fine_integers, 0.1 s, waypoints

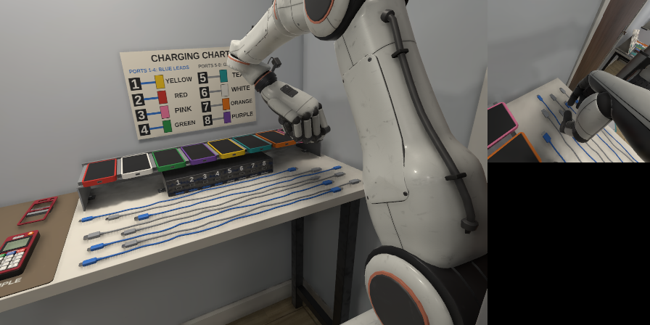R 556 -174 107, 12 -24 -96, -90 -43 -1, 3, tips 25 49 155, 26 85 156, 9 62 105, -14 57 94, -31 55 84. Base. Camera -71 268 343, 87 -34 -36, -39 -92 -7
55630,-17371,10678,25186,-15915,3577,334,2464,4886,15475,2559,8497,15624,877,6203,10534,-1400,5722,9420,-3065,5499,8441,0,0,0

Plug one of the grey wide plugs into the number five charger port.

56262,-17899,9530,24346,-16841,3569,435,2455,4894,15482,2497,8546,15689,856,6220,10505,-1390,5710,9404,-3036,5498,8421,75,-46,5
